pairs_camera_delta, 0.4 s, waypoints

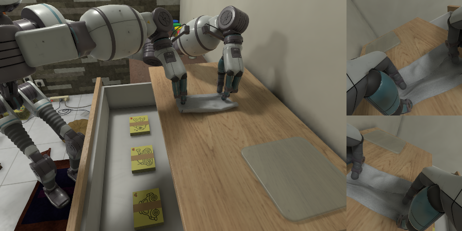R 27 -71 745, 16 77 62, 20 59 -78, 15, tips 21 33 153, 23 83 155, 9 54 93. L 182 -86 767, -14 80 58, -19 -60 78, 14, tips 21 -34 153, 23 -82 155, 8 -54 93. Camera 1377, 1 -79 -62

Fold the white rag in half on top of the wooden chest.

R: position x=+0 y=+1 z=+0 grip=-1 thumb thumb_x=+0 thumb_y=+1 thumb_z=+0 index index_x=+0 index_y=+0 index_z=+0 middle middle_x=+0 middle_y=+0 middle_z=+0 | L: position x=-1 y=+2 z=+1 rotation rx=+0.1 ry=-0.1 rz=+0.1 grip=-14 thumb thumb_x=+1 thumb_y=-14 thumb_z=-3 index index_x=+2 index_y=+15 index_z=-4 middle middle_x=+0 middle_y=+1 middle_z=-4
